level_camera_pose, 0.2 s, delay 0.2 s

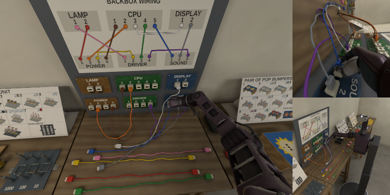R 158 556 523, -11 76 64, -99 -1 -15, 3, tips 18 31 103, 13 56 106, 6 37 53, -8 36 47, -18 35 43. Base. Head -4 43. Camera 1525, 0 68 73, 100 0 0
R539639381489576564401499485003t500500500i500500500m500500500r500500500l500500500 B500500500 E500500

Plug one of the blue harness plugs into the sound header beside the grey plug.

R539639382490578562401499485000t500533480i509458475l500500501
